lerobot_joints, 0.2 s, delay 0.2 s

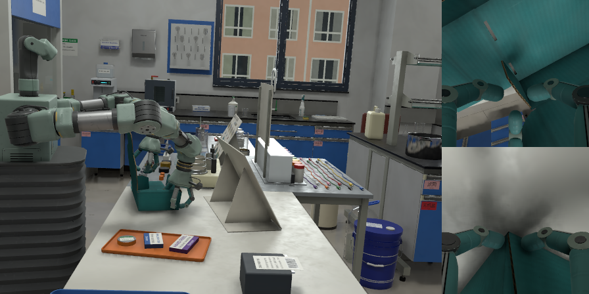R joints 100 10 -128 71 -78 78 17, 536 -72 865, -20 2 -98, -97 -14 19, 30, tips 0 -23 132, 16 7 130, -25 13 135. L joints 97 38 -101 104 -100 98 -51, 439 151 947, -24 -13 -96, 11 -99 10, 33, tips 0 25 132, 21 -12 133, -21 -12 133. Torso joints 356. Base. Camera 278 -1675 1389, 25 95 -17, 97 -25 5
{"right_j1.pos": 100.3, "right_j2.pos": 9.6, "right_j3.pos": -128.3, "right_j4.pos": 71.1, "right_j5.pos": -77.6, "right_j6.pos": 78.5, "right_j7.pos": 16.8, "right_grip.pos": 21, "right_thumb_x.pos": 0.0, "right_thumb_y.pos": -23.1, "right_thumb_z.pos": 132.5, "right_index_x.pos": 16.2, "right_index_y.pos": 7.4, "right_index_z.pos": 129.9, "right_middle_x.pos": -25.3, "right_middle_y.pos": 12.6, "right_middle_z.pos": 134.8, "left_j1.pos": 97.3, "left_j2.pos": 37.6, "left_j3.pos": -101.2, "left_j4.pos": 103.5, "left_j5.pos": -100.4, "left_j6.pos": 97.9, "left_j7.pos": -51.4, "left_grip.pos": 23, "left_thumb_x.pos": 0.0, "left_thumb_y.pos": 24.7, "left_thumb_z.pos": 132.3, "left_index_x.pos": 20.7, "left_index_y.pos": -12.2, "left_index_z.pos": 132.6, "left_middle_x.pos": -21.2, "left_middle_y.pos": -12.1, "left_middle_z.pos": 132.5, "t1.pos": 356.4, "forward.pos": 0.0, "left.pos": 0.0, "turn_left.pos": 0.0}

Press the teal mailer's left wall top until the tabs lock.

{"right_j1.pos": 100.3, "right_j2.pos": 9.6, "right_j3.pos": -128.2, "right_j4.pos": 71.1, "right_j5.pos": -77.5, "right_j6.pos": 78.6, "right_j7.pos": 16.7, "right_grip.pos": 10, "right_thumb_x.pos": 0.0, "right_thumb_y.pos": -20.9, "right_thumb_z.pos": 131.6, "right_index_x.pos": 5.2, "right_index_y.pos": 9.2, "right_index_z.pos": 125.5, "right_middle_x.pos": -6.2, "right_middle_y.pos": 4.3, "right_middle_z.pos": 122.1, "left_j1.pos": 95.4, "left_j2.pos": 26.0, "left_j3.pos": -96.9, "left_j4.pos": 98.0, "left_j5.pos": -103.5, "left_j6.pos": 97.6, "left_j7.pos": -11.7, "left_grip.pos": 13, "left_thumb_x.pos": 0.0, "left_thumb_y.pos": 19.2, "left_thumb_z.pos": 131.7, "left_index_x.pos": 14.7, "left_index_y.pos": -8.1, "left_index_z.pos": 130.9, "left_middle_x.pos": -15.2, "left_middle_y.pos": -8.6, "left_middle_z.pos": 130.8, "t1.pos": 356.4, "forward.pos": 0.0, "left.pos": -0.1, "turn_left.pos": 0.0}
